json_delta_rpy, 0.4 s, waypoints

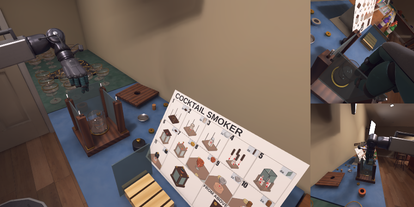R 631 -266 1074, -2 -5 -100, -12 -99 5, 0, tips 15 40 122, 24 54 121, 6 52 123, -8 29 64, -17 31 56. Base. Camera 286 -938 1457, 64 52 -56, 61 -79 -2

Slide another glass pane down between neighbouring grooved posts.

{"arm": {"position": {"x": 0.3, "y": 0.3, "z": -31.4}, "rotation": {"roll": 0.1, "pitch": -0.1, "yaw": 0.0}, "thumb": {"thumb_x": 2.2, "thumb_y": 27.5, "thumb_z": -14.5}, "index": {"index_x": -2.7, "index_y": -9.5, "index_z": -3.2}, "middle": {"middle_x": -1.1, "middle_y": -16.4, "middle_z": -9.5}, "ring": {"ring_x": -0.2, "ring_y": 0.3, "ring_z": -1.1}, "little": {"little_x": 0.5, "little_y": 0.0, "little_z": 0.6}}, "base": {"forward": -0.1, "left": 0.3, "turn_left": 0.0}}
